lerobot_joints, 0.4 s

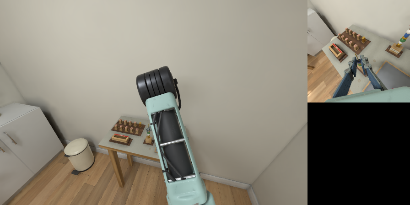R joints -12 40 -30 118 111 44 47, 621 -9 149, 63 32 -71, 45 -89 0, 15. Torso joints 394. Base. Camera 7 113 754, 83 -21 -52, -25 -97 0
{"j1.pos": -11.6, "j2.pos": 39.5, "j3.pos": -30.0, "j4.pos": 117.7, "j5.pos": 111.4, "j6.pos": 44.2, "j7.pos": 46.7, "grip.pos": 11, "t1.pos": 394.2, "forward.pos": 0.0, "left.pos": 0.0, "turn_left.pos": 0.0}

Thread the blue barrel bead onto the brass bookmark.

{"j1.pos": -11.6, "j2.pos": 39.4, "j3.pos": -30.0, "j4.pos": 117.7, "j5.pos": 111.3, "j6.pos": 44.1, "j7.pos": 46.8, "grip.pos": 20, "t1.pos": 394.1, "forward.pos": -0.1, "left.pos": 0.0, "turn_left.pos": 0.0}
